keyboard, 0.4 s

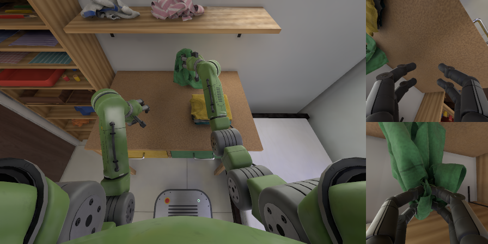R 23 443 712, -36 32 88, -93 0 -38, 0, tips 18 -11 144, 18 5 142, -18 9 144, -18 -8 144. L -211 510 375, 0 86 51, -71 36 -60, 44, tips 19 30 146, 18 -30 147, -18 -30 147, -18 30 147. Base. Head 0 57. Camera 1500, 0 84 54, 100 0 0

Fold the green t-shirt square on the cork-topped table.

R> a1 x1 L> a1 B -30 109 -0.3
